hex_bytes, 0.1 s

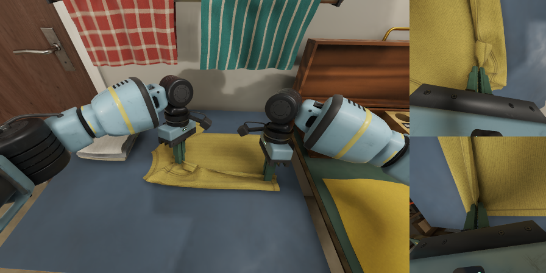R 180 437 271, -1 95 -30, 5 30 95, 4. L -77 433 327, -2 95 -30, -55 -26 -79, 4. Base. Head 3 46. Camera 1241, 0 72 70, 100 0 0

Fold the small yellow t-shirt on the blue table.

80180B7FA800800800EEF7FA7F67FA800800800D3C800800800800800
